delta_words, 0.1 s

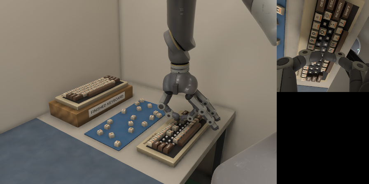R 143 432 730, 7 100 -3, 92 -7 -38, 2, tips 0 -14 158, 30 118 162, 0 11 160, -30 119 162. Camera 497, 0 41 91, 100 0 0

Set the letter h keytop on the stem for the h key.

R left 5 away 10 ccw 20 open 13t500494500i500506495m500507500r500505496
